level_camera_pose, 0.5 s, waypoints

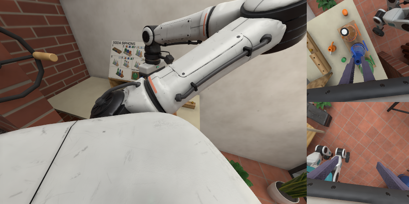R 257 234 -395, 0 100 0, 19 0 -98, 128. L -2 301 439, 0 100 0, -60 0 -80, 21. Base. Head 79 38. Camera 532, 0 62 79, 100 0 0
R564559151500600500519500402128 L499575360500600500440500420021 B500500500 E500500

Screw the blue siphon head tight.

R564558152 L499577360500600500401500516011
